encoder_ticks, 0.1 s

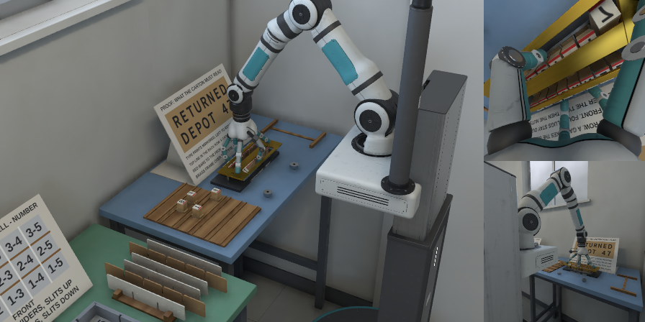R joints 7 37 111 -3 35 -4, 539 -70 49, -4 -3 -100, 100 -1 -4, 94, tips 0 -55 147, 114 -37 127, 32 44 147, -32 45 147, -111 -36 131. Torso joints 754. Base. Camera -391 1678 1220, 41 -76 -51, -88 -47 -1
2133,2465,3308,2011,2444,1997,94,0,-55,147,114,-37,127,32,44,147,-32,45,147,-111,-36,131,754,0,0,2048

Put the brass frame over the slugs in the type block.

2129,2463,3314,1993,2435,2017,95,0,-58,146,113,-36,128,32,44,147,-32,44,147,-113,-37,129,754,0,0,2048
